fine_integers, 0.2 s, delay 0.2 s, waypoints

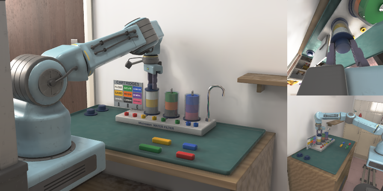R 756 84 156, 1 0 -100, -61 -79 0, 35. Base. Camera -558 -664 445, 84 50 -22, 51 -86 0
75606,8356,15572,29695,-10208,122,3457,0,0,0

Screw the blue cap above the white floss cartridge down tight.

75490,8471,15672,29786,-10051,112,5169,1,61,1
